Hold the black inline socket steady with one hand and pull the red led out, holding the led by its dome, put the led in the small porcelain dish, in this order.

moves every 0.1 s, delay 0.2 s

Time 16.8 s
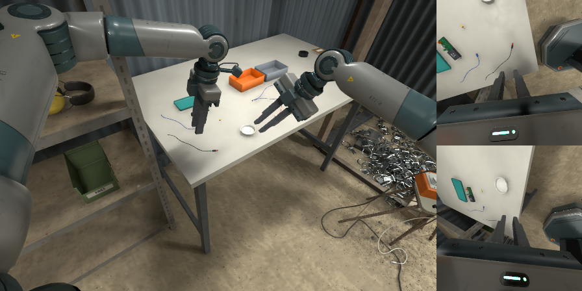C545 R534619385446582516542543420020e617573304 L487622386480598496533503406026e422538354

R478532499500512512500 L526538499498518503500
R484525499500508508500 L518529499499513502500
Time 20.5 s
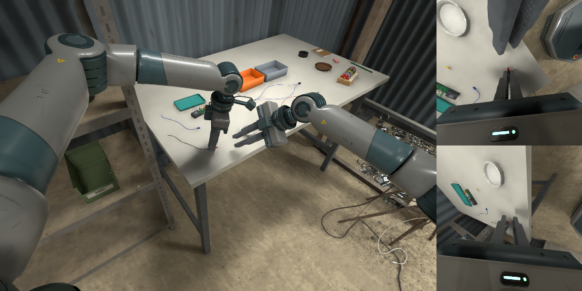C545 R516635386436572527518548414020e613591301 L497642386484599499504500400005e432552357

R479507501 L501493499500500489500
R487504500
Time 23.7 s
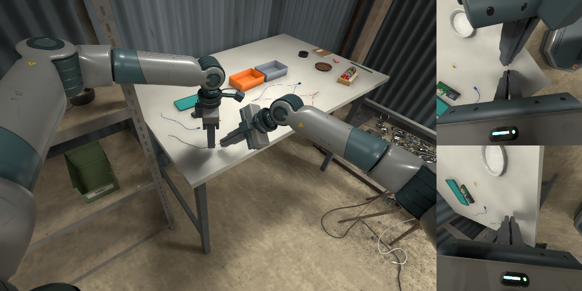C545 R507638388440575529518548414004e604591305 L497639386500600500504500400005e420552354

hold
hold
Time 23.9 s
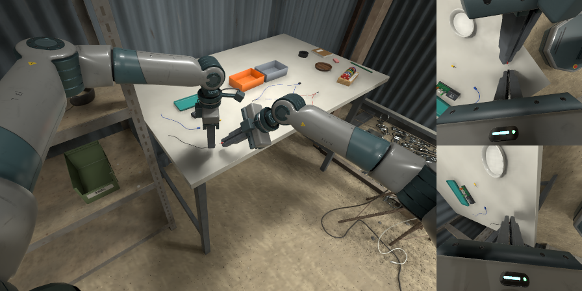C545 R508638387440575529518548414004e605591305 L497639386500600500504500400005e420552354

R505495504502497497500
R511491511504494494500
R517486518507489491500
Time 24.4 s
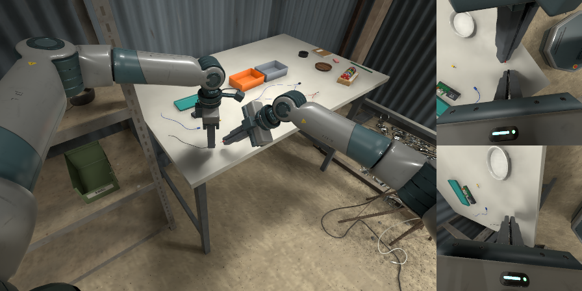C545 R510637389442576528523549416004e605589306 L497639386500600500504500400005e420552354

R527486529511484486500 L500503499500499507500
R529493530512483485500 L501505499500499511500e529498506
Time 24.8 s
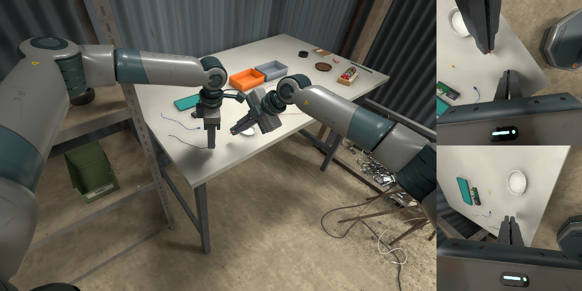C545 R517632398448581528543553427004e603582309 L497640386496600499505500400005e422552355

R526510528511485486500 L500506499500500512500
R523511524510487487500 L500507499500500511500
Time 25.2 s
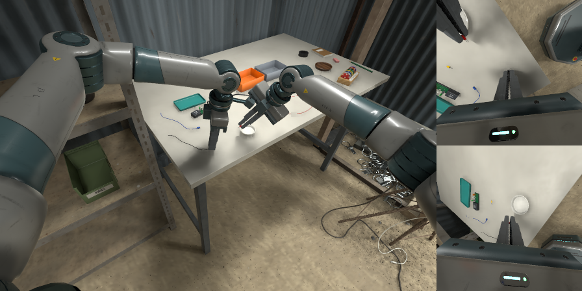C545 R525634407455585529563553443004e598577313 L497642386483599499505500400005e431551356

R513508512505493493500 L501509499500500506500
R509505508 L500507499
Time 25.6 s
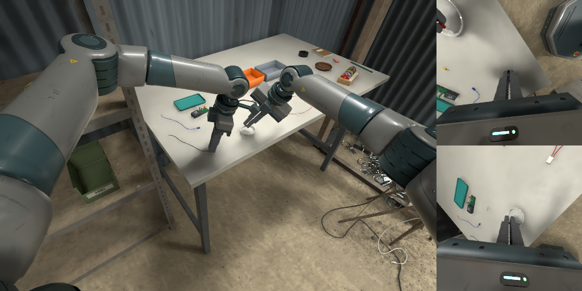C545 R530638412460587530573550453004e594576314 L497645386475597499505500400005e438552357

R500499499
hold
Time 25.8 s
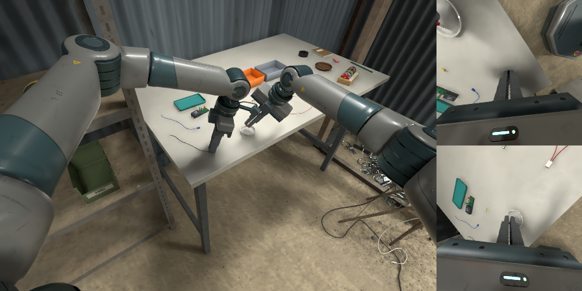C546 R531638413461587531574549454004e593576314 L497646386474597499505500400005e439553357

hold
R500503499500499500500
R500507499
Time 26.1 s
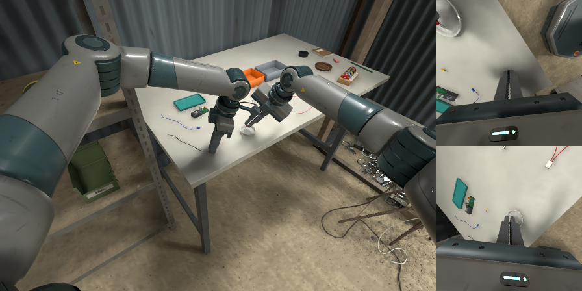C545 R531638413461587531574550455004e593576314 L497646386474597499505500400005e439553357

R500510498
R501511498
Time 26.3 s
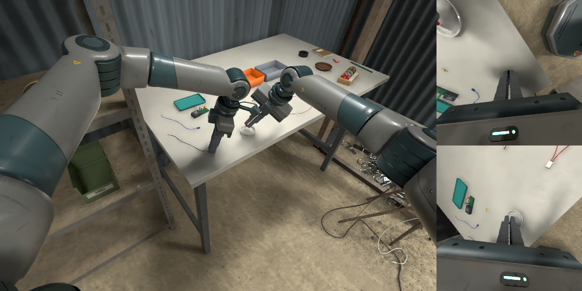C545 R531639413461587531574550455004e593576315 L497646386474597499505500400005e439553357

R501509498
R501507499
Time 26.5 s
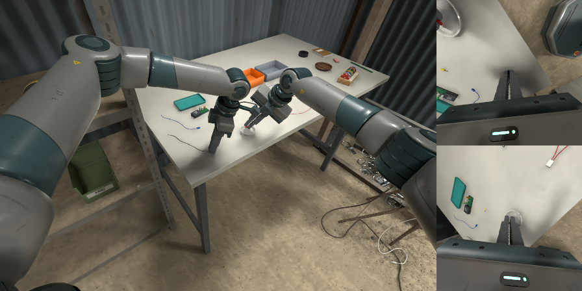C545 R531640413461587531574550455004e592577315 L497646386474597499505500400005e439553357

R500504499
hold
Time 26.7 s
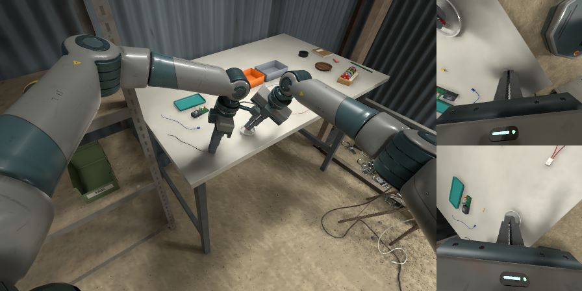C545 R531642413461587531574550455004e592578314 L497646386474597499505500400005e439553357

hold
hold
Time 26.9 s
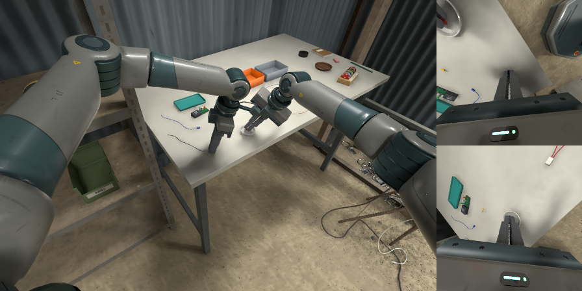C545 R531643413461587531574550455004e592579314 L497646386474597499505500400005e439553357

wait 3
R501498497
hold
hold
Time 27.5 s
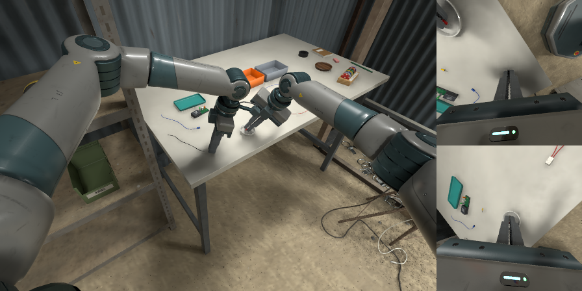C545 R531643413461587531574550455004e592579314 L497646386474597499505500400005e439553357

hold
R500499499
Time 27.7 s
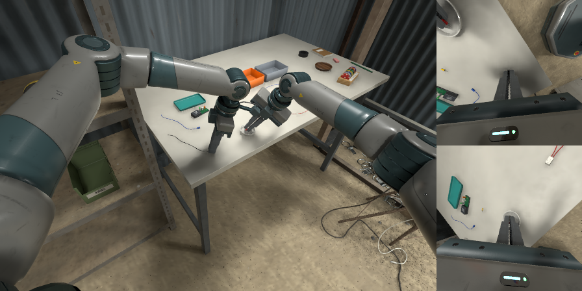C545 R531643413461587531574550455004e592579314 L497646386474597499505500400005e439553357

hold
hold
R500499498501500500510 L501499498500500500514
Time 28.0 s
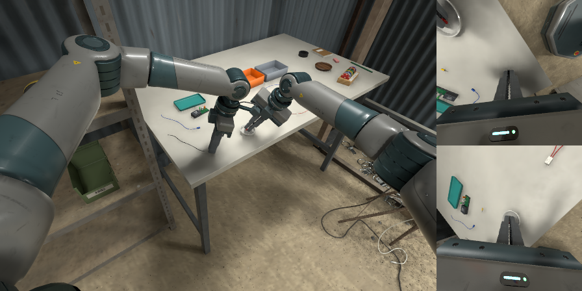C545 R531643413461587531574550455004e592579314 L497646386474597499505500400005e439553357

R500499498501500500506
hold
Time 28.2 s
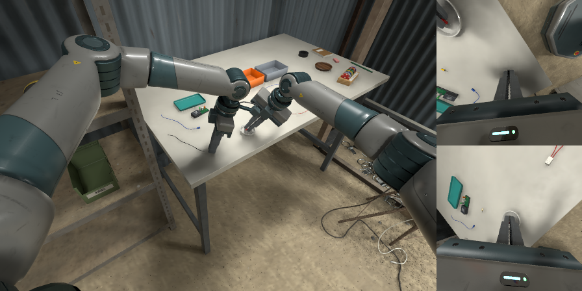C545 R531643413461587531574550455004e592579314 L497646386474597499505500400005e439553357

L500499499
R501492498 L498493499
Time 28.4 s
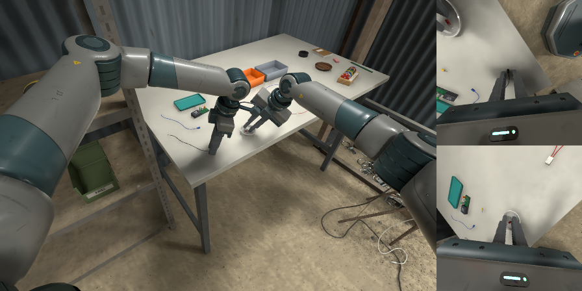C545 R531643413461587531574550455010e592579314 L497646386474597499505500400019e439553357

R502481497 L495483499
R505467495 L492470499
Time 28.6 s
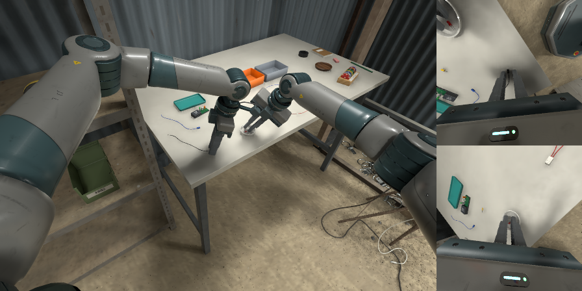C545 R531643413461586531574550456010e592579314 L497646386474597499505500400019e439553357

R508455492 L489459498
R511452490500500500530 L488455498500500500520
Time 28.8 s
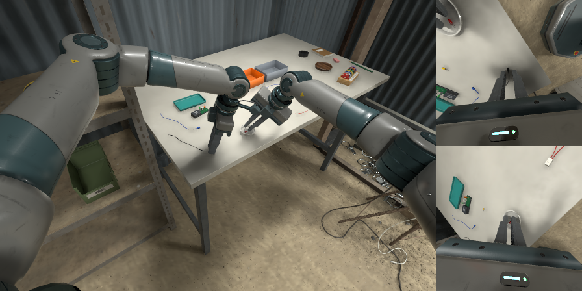C546 R532641413461586531574550455010e593578314 L496643386474597499505500400019e438552357

R512454489 L488456498e487477497
R510465490 L490466498e490481497
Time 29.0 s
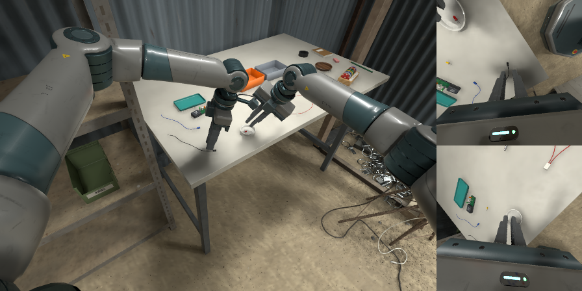C546 R533634412461586532574550455010e596575314 L494637386474597499505500400019e436549357

hold
hold
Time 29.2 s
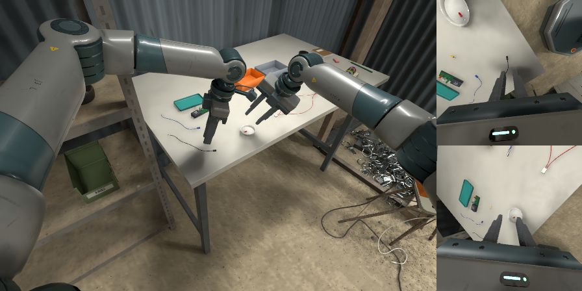C545 R535627411461586532574550455040e599572313 L493631386475597499505500400019e433545356

R502496498
hold
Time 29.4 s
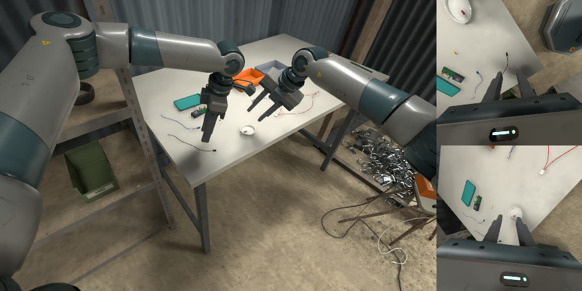C545 R535624410461586531574550456040e601569313 L491627386475597499505500400039e431542356

hold
hold
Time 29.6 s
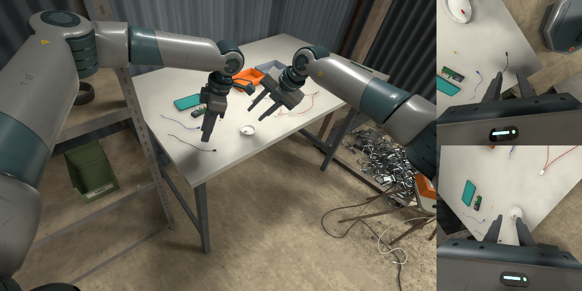C545 R536623410461587531574550455040e602569313 L491627386474597499505500400039e431542356

hold
hold
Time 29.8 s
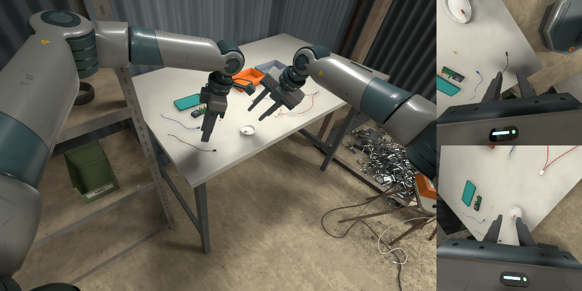C545 R536623409461587531574550455040e602569313 L491627386474597499505500400039e431542356

R500499499
hold
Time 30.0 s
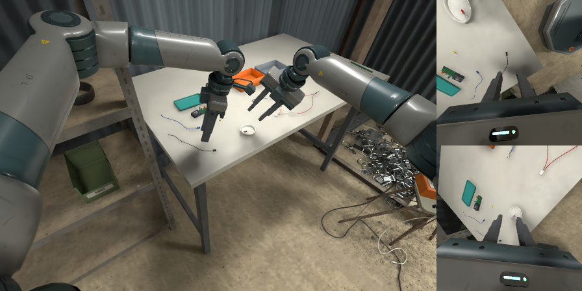C545 R536623410461587531574550455040e602569313 L491627386474597499505500400039e431542356

hold
hold
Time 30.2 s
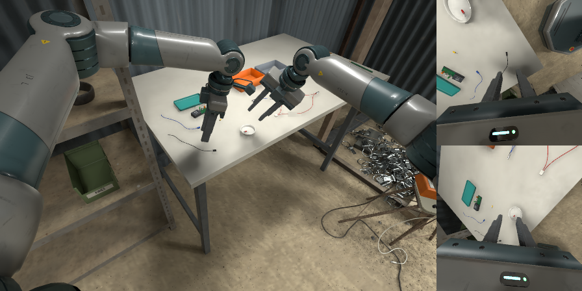C545 R536623410461587531574550455040e602569313 L491627386474597499505500400039e431542356

hold
hold
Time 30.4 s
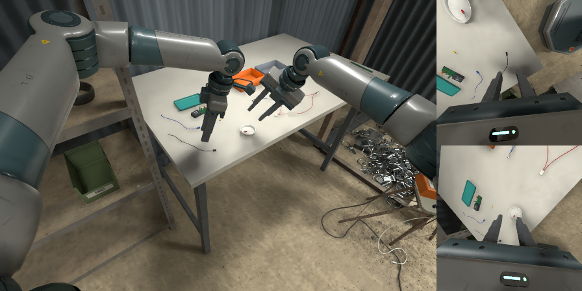C545 R536623410461587531574550455040e602569313 L491627386474597499505500400039e431542356

done
